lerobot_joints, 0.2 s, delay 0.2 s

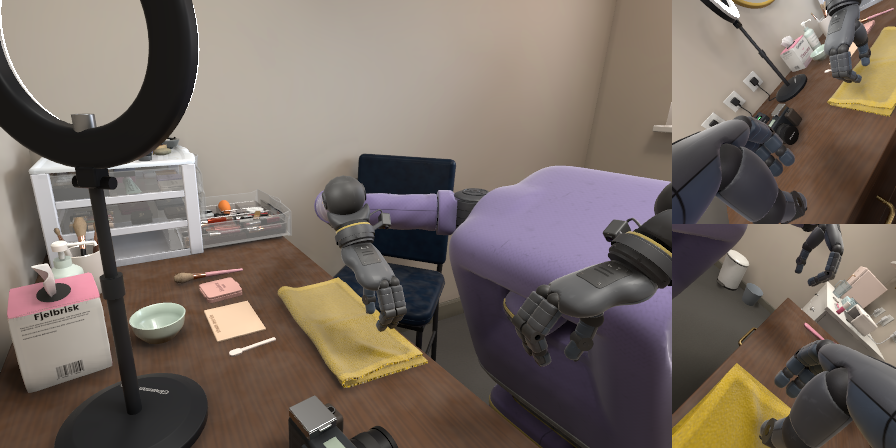R joints 111 38 -69 106 105 -74 -17, 554 -83 79, -1 0 -100, 6 100 0, 35, tips 17 15 105, 26 66 106, 7 66 106. L joints 141 58 -80 140 87 -81 66, 484 169 146, 8 -4 -100, -94 34 -9, 29, tips 17 -18 106, 26 -62 106, 7 -62 106. Torso joints 62. Camera 894 401 420, -45 -84 -30, -88 47 1
{"right_j1.pos": 111.3, "right_j2.pos": 37.5, "right_j3.pos": -68.6, "right_j4.pos": 105.8, "right_j5.pos": 105.2, "right_j6.pos": -74.4, "right_j7.pos": -17.3, "right_grip.pos": 43, "right_thumb_x.pos": 16.5, "right_thumb_y.pos": 14.7, "right_thumb_z.pos": 105.4, "right_index_x.pos": 26.3, "right_index_y.pos": 65.8, "right_index_z.pos": 106.3, "right_middle_x.pos": 7.2, "right_middle_y.pos": 65.8, "right_middle_z.pos": 106.3, "left_j1.pos": 141.2, "left_j2.pos": 58.0, "left_j3.pos": -79.6, "left_j4.pos": 140.0, "left_j5.pos": 87.3, "left_j6.pos": -81.4, "left_j7.pos": 66.5, "left_grip.pos": 35, "left_thumb_x.pos": 16.8, "left_thumb_y.pos": -17.9, "left_thumb_z.pos": 105.6, "left_index_x.pos": 26.3, "left_index_y.pos": -62.4, "left_index_z.pos": 106.4, "left_middle_x.pos": 7.2, "left_middle_y.pos": -62.4, "left_middle_z.pos": 106.4, "t1.pos": 62.1}

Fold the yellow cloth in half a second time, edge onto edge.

{"right_j1.pos": 109.9, "right_j2.pos": 36.9, "right_j3.pos": -69.3, "right_j4.pos": 105.6, "right_j5.pos": 103.7, "right_j6.pos": -73.2, "right_j7.pos": -17.7, "right_grip.pos": 44, "right_thumb_x.pos": 16.7, "right_thumb_y.pos": 14.0, "right_thumb_z.pos": 105.4, "right_index_x.pos": 26.3, "right_index_y.pos": 65.8, "right_index_z.pos": 106.3, "right_middle_x.pos": 7.2, "right_middle_y.pos": 65.8, "right_middle_z.pos": 106.3, "left_j1.pos": 141.2, "left_j2.pos": 58.0, "left_j3.pos": -79.6, "left_j4.pos": 140.0, "left_j5.pos": 87.3, "left_j6.pos": -81.4, "left_j7.pos": 66.5, "left_grip.pos": 35, "left_thumb_x.pos": 16.9, "left_thumb_y.pos": -18.0, "left_thumb_z.pos": 105.6, "left_index_x.pos": 26.3, "left_index_y.pos": -62.4, "left_index_z.pos": 106.5, "left_middle_x.pos": 7.2, "left_middle_y.pos": -62.4, "left_middle_z.pos": 106.5, "t1.pos": 62.1}
